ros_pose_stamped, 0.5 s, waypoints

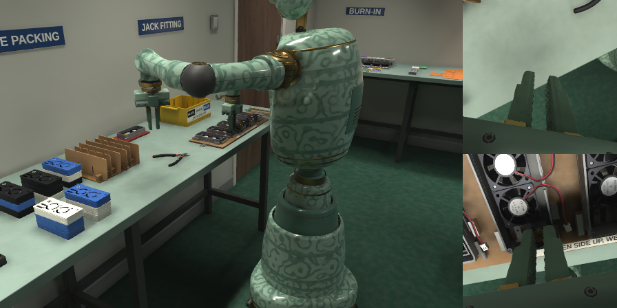R 398 -88 42, 1 0 -100, -4 -100 0, 10. L 442 410 193, 1 0 -100, -72 -70 -1, 13. Base. Camera -357 1397 607, 42 -82 -38, -89 -46 0
right_pose: {position: {x: 0.3984, y: -0.0882, z: 0.0423}, orientation: {x: 1.000, y: -0.018, z: 0.003, w: 0.002}}
right_gripper: {position: 0.0099}
left_pose: {position: {x: 0.4417, y: 0.4103, z: 0.1931}, orientation: {x: -0.921, y: 0.389, z: -0.003, w: 0.002}}
left_gripper: {position: 0.0135}
base: {forward: 0.0000, left: 0.0000, turn_left: 0.000}

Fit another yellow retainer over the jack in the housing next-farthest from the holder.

right_pose: {position: {x: 0.3983, y: -0.0882, z: 0.0424}, orientation: {x: 1.000, y: -0.023, z: 0.004, w: -0.002}}
right_gripper: {position: 0.0249}
left_pose: {position: {x: 0.4417, y: 0.4104, z: 0.1936}, orientation: {x: -0.921, y: 0.389, z: -0.003, w: 0.002}}
base: {forward: 0.0001, left: 0.0001, turn_left: 0.000}
